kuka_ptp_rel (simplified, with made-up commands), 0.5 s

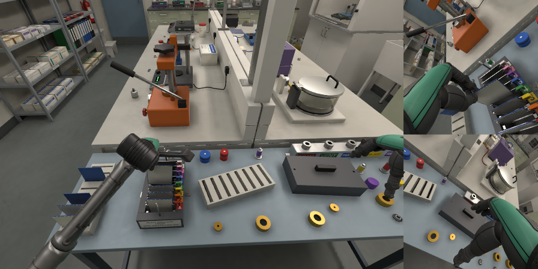R joints 43 115 -60 127 80 -34 27, 360 -425 276, 0 1 -100, 100 0 0, 96, tips 15 -12 123, 21 106 124, 4 106 125, -13 107 122, -28 104 102. L joints 18 21 -33 116 -5 -90 35, 472 136 191, 9 17 -98, -99 -5 -10, 0, tips 15 -40 124, 24 -51 126, 7 -52 125, -10 -43 55, -22 -42 51. Torso joints 442. Base. Head -2 41. Camera 85 -3 649, 75 -3 -66, -4 -100 0

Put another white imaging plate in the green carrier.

L: PTP_REL {A1 0.33, A2 -0.78, A3 -0.79, A4 -1.95, A5 -0.65, A6 1.20, A7 0.30}
